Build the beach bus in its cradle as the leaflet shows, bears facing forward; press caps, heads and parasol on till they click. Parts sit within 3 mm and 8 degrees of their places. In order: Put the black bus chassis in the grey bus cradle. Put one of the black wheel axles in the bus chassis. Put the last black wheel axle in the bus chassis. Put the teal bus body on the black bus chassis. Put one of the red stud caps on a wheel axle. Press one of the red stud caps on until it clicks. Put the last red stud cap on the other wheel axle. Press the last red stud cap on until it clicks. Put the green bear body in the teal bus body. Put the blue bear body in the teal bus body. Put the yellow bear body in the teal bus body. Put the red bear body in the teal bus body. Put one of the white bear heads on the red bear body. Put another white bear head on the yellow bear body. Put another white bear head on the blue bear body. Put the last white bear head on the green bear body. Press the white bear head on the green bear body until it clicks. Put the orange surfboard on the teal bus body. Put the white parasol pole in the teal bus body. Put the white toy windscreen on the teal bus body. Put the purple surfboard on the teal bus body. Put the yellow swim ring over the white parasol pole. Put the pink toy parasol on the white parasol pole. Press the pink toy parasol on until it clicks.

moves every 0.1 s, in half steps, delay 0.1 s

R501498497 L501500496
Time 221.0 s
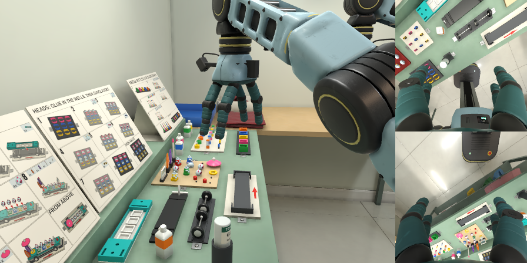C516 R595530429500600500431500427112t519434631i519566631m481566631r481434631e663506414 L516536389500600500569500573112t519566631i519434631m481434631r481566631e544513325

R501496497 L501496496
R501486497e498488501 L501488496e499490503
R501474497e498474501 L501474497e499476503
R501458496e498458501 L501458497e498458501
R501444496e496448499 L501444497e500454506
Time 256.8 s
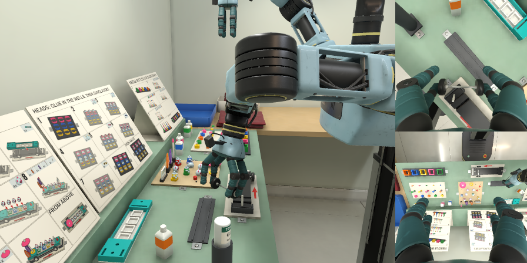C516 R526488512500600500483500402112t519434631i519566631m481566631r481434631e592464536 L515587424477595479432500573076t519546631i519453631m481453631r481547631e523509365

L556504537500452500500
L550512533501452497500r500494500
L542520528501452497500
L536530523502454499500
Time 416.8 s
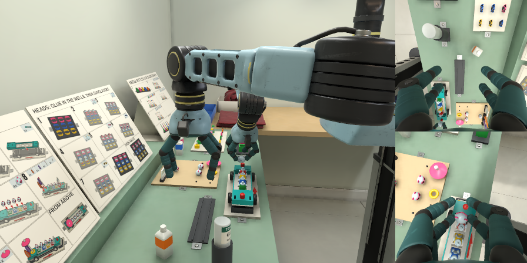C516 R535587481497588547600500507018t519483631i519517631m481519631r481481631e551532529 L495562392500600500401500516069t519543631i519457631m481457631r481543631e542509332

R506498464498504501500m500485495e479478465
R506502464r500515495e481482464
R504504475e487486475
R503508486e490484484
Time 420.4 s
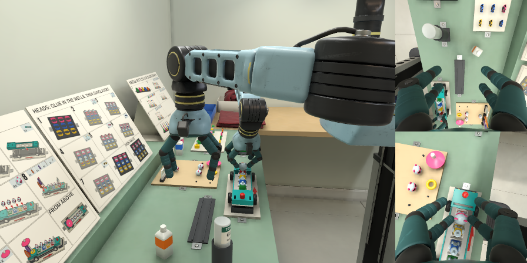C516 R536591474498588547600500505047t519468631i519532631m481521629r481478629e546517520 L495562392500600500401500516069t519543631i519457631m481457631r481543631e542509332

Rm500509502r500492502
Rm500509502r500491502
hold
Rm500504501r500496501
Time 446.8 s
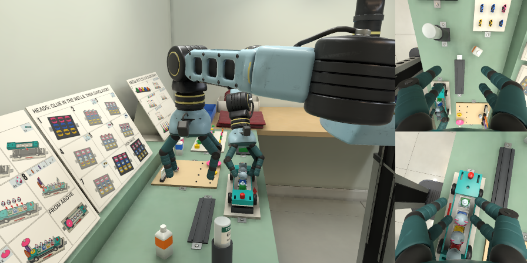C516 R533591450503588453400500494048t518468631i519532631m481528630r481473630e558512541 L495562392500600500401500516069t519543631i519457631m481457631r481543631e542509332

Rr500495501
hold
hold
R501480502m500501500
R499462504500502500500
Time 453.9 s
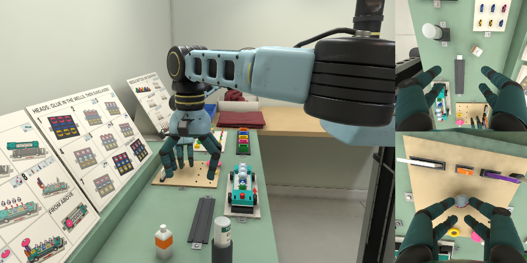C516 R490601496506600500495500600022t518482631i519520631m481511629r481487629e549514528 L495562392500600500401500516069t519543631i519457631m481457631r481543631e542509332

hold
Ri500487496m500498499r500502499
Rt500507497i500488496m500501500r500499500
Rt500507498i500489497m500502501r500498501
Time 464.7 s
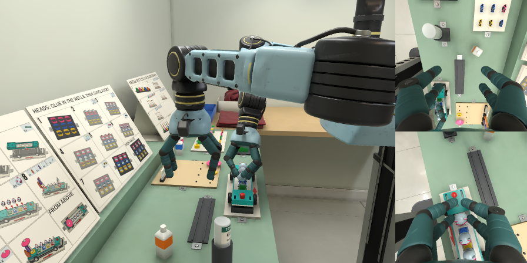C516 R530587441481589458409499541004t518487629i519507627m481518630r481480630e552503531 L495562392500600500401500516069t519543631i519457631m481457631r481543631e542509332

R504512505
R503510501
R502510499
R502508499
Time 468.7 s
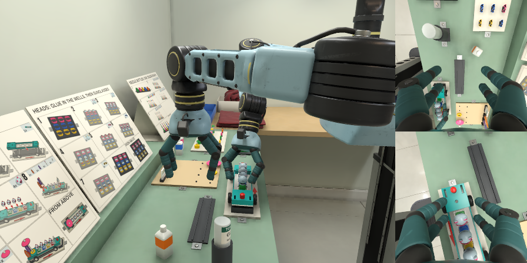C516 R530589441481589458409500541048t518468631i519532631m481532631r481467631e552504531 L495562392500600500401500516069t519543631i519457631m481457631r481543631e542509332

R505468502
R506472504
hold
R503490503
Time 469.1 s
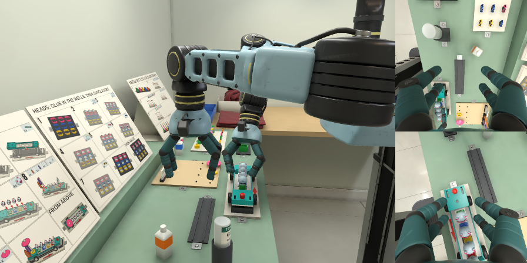C516 R530584442481589458409499541048t518468631i519532631m481532631r481467631e554501532 L495562392500600500401500516069t519543631i519457631m481457631r481543631e542509332

hold
hold
hold
Rt500505500i500495500m500495500r500505500
hold
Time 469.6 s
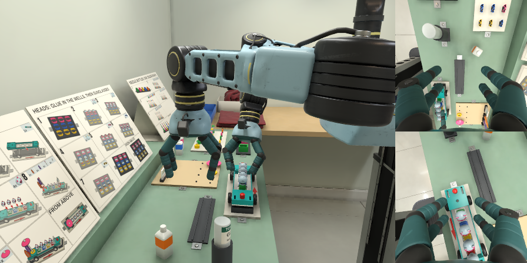C516 R530583442481589458409500541048t518468631i519532631m481532631r481468631e554501532 L495562392500600500401500516069t519543631i519457631m481457631r481543631e542509332

Rt500506499m500495500r500505500
Rt500506500i500495500m500495500r500505500
Rt500505500i500495500m500495500r500505500
Rt500505500m500495500r500505500
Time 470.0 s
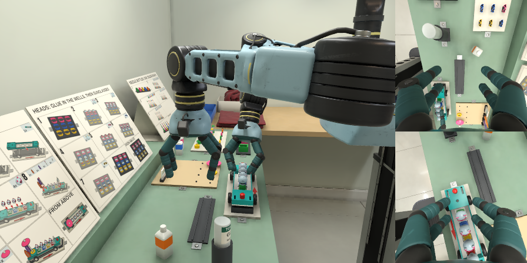C516 R530583442481589458409500541034t518476631i519526631m481526631r481474631e554501532 L495562392500600500401500516069t519543631i519457631m481457631r481543631e542509332

Rt500505500i500496500m500495500r500505500
Rt500505500i500496500m500495500r500505500
Rt500505500i500496500m500495500r500505500
Rt500505500i500496500m500495500r500505500
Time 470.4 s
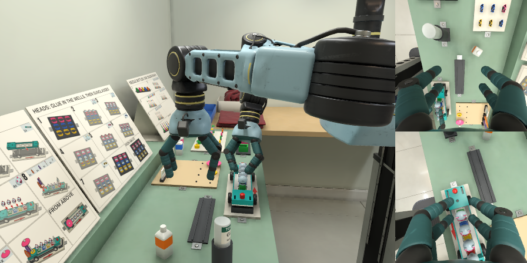C516 R530583442481589458409500541022t518482631i519521631m481520631r481480631e554501532 L495562392500600500401500516069t519543631i519457631m481457631r481543631e542509332

Rt500505500i500496500m500495500r500505500
Rt500505500i500496500m500495500r500505500
Rt500505500i500496500m500495500r500505500
Rt500505500i500496500m500495500r500505500
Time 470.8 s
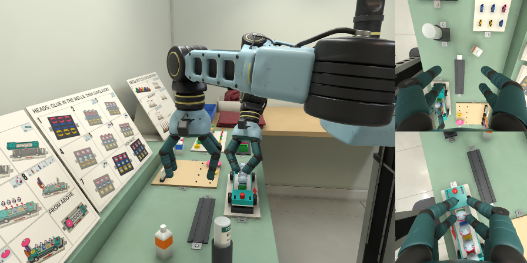C516 R530583442481589458409500541012t518488631i519517631m481515631r481485631e554501532 L495562392500600500401500516069t519543631i519457631m481457631r481543631e542509332

Rt500505500i500496500m500495500r500505500
Rt500505500i500496500m500495500r500505500
Rt500504500i500496500m500495500r500505500
Ri500496500m500495500r500505500
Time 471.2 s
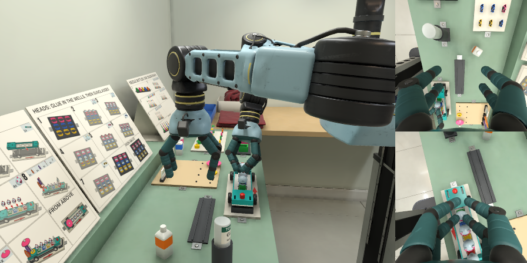C516 R530583442481589458409500541002t518494631i519512631m481509631r481491631e554501532 L495562392500600500401500516069t519543631i519457631m481457631r481543631e542509332

Ri500496500m500496500r500504500
Ri500496500
Ri500495500
Rt500502499i500499499r500503499
Rt500504498i500495498m500493497r500507497
hold
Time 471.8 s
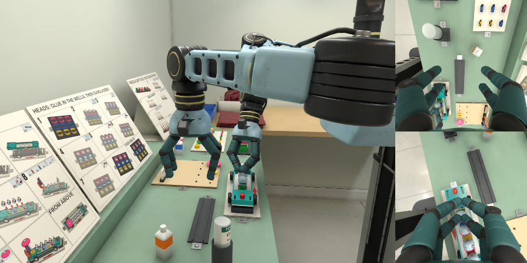C516 R530583442481589458409500541000t518496631i519508631m481506632r481494632e554501532 L495562392500600500401500516069t519543631i519457631m481457631r481543631e542509332

Ri500495498r500507497
R503502501
R503506501
R503510501
R503512501
R502510499m500494497r500506497
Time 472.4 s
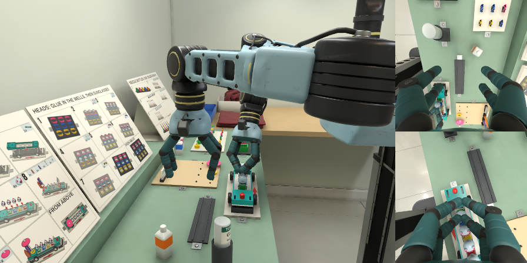C516 R530585442481589458409500541000t518496631i519508631m481506632r481494632e553501532 L495562392500600500401500516069t519543631i519457631m481457631r481543631e542509332

R501510502
R500512500m500495498
R503514501i500496498m500495498r500505498
R502514499m500496498
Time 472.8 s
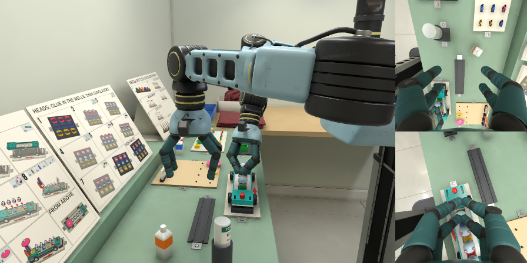C516 R530585442481589458409499541000t518496631i519508631m481506631r481494631e553502532 L495562392500600500401500516069t519543631i519457631m481457631r481543631e542509332

R502516499r500504498
R502518499
R500516500
R500516500m500495498r500503499
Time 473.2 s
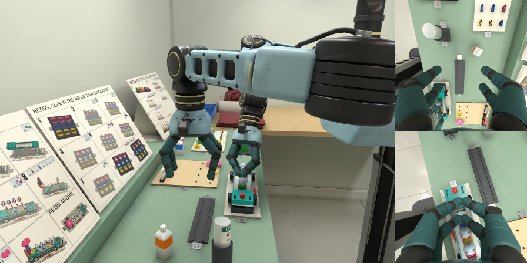C516 R530587442481589458409500541000t518496631i519508631m481507631r481495630e553503532 L495562392500600500401500516069t519543631i519457631m481457631r481543631e542509332

Ri500496498
Rr500501500
hold
Rm500494498
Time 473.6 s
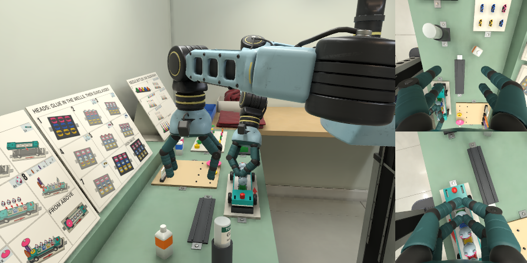C516 R530587442481589458409499541000t518496631i519509631m481509631r481497628e553503531 L495562392500600500401500516069t519543631i519457631m481457631r481543631e542509332

Rt500502499
Rr500500501
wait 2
R502506499i500497499r500499501
R503500501
R503492501
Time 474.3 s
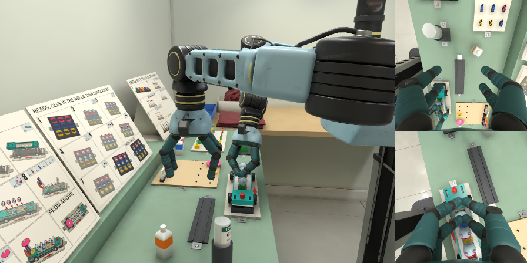C516 R530587442481589458409499541000t518496631i519509631m481509631r481497628e553503531 L495562392500600500401500516069t519543631i519457631m481457631r481543631e542509332

R503484501m500495498
R503478501t500502499
R503474501
R503480501i500497498m500496498
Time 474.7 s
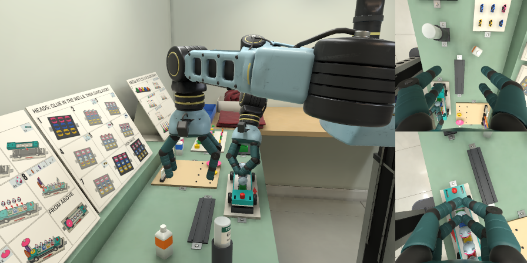C516 R530585442481589458409500541000t518496631i519509631m481508631r481494630e553501532 L495562392500600500401500516069t519543631i519457631m481457631r481543631e542509332

hold
hold
hold
Rt500501499
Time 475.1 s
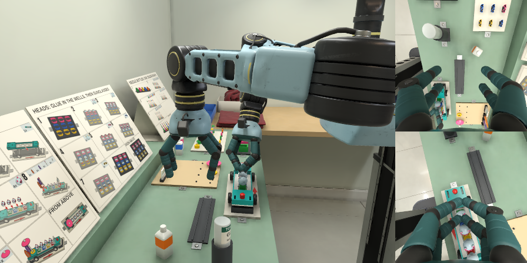C516 R530583442481589458409500541000t518496631i519509630m481507631r481494630e554501533 L495562392500600500401500516069t519543631i519457631m481457631r481543631e542509332

Rt500495500i500502500m500503500r500496500
Rt500485501i500512501m500514501r500484502
Rt500479501i500518501m500521501r500478501
Rt500483500
hold
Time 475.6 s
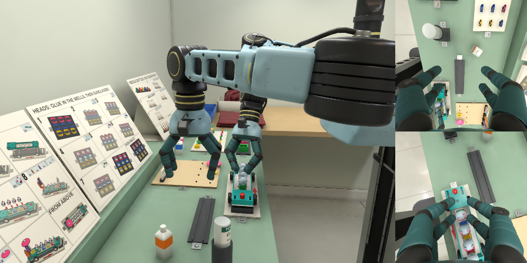C516 R530583442481589458409500541031t518476631i519523631m481524632r481476631e554501533 L495562392500600500401500516069t519543631i519457631m481457631r481543631e542509332

Rm500504500r500496500
Ri500501500m500501499r500499500
Rm500499499r500501500
hold
Rt500501500m500499500
hold
Rr500501500
Ri500499500m500499500
Rr500501500
R503500501500496500500
R504500501500490500500
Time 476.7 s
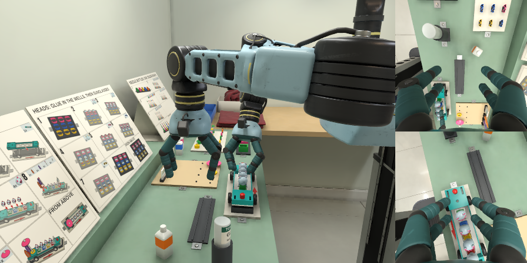C516 R530583442481589458409500541036t518474631i519526631m481526631r481473631e554501533 L495562392500600500401500516069t519543631i519457631m481457631r481543631e542509332

R504500501502480499500
R504502501502470499500e499496498
R506502500502462499500
R506502500503456501500
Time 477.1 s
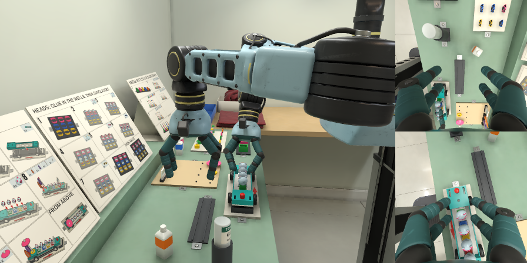C516 R531583442486589457404500529036t518474631i519526631m481526631r481474631e554500532 L495562392500600500401500516069t519543631i519457631m481457631r481543631e542509332

R506504500504454501500
R506504500504452501500
R506504500504452499500
R508502499504452499500
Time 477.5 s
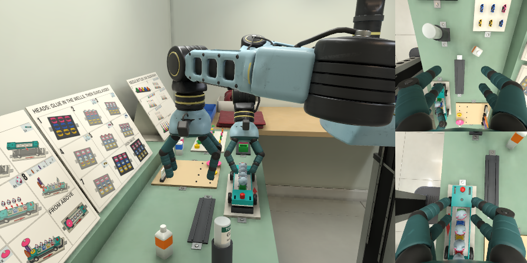C516 R532584441498590457400499503036t518474631i519526631m481526631r481474631e553504532 L495562392500600500401500516069t519543631i519457631m481457631r481543631e542509332

R506502500504454499500
R506502500502458499500
R506502498502464499500
R506502500503472501500
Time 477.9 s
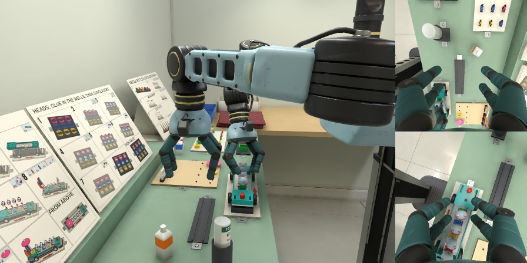C516 R533584441510591460403500477036t518474631i519526631m481526631r481474631e551508531 L495562392500600500401500516069t519543631i519457631m481457631r481543631e542509332

R504502501503480501500
hold
hold
hold
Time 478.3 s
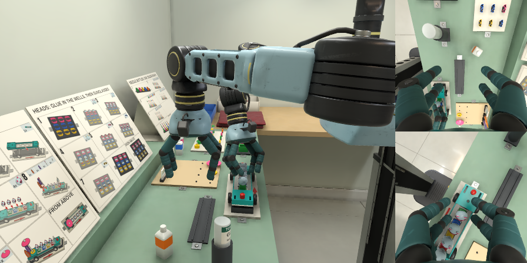C516 R533585441514591462406500466036t518474631i519526631m481526631r481474631e551509530 L495562392500600500401500516069t519543631i519457631m481457631r481543631e542509332

hold
R503514501498498501500
R503528501
R503536501
R503534501500498500500e494512489
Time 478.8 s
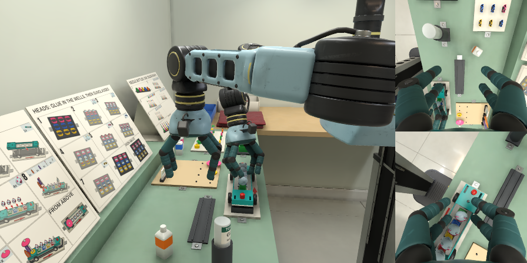C516 R533587441514591462406500465036t518474631i519526631m481526631r481474631e550511530 L495562392500600500401500516069t519543631i519457631m481457631r481543631e542509332

R503522501e495504491
Re498502494
hold
Rt500505500i500495500m500495500r500505500
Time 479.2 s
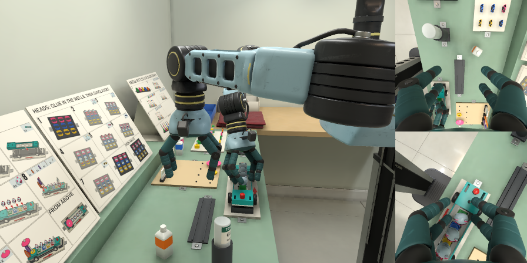C516 R533591441515591462407500465036t518474631i519526631m481526631r481474631e550512529 L495562392500600500401500516069t519543631i519457631m481457631r481543631e542510332

hold
Rt500505500i500495500m500495500r500505500
Rt500505500i500495500m500495500r500505500
Rt500501500i500498500m500498500r500502500
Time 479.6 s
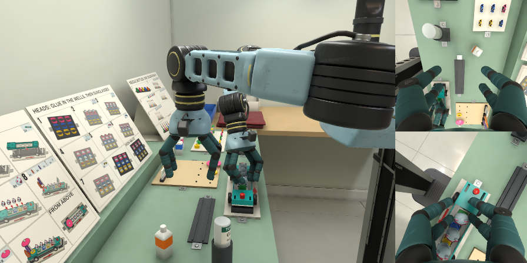C516 R533591441515591462407500465025t518479631i519521631m481521631r481479631e550512529 L495562392500600500401500516069t519543631i519457631m481457631r481543631e542510332

Rt500505499i500492498m500492498r500508498
R503500501t500509496i500485494m500484494r500516494
Rt500512495i500481492m500479492r500521492
Rt500507497i500488495m500482493r500518493
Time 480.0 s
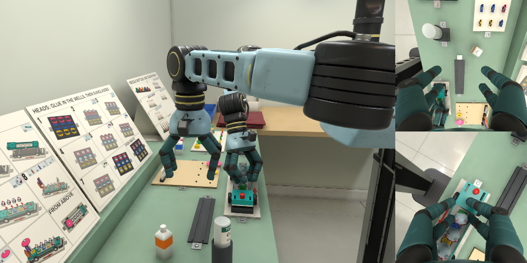C516 R533591441515591462407500465007t518487629i519510628m481519631r481481631e550512529 L495562392500600500401500516069t519543631i519457631m481457631r481543631e542510332

Rt500493504i500511505m500499501r500501501
Rt500492504m500498501r500502501
hold
hold
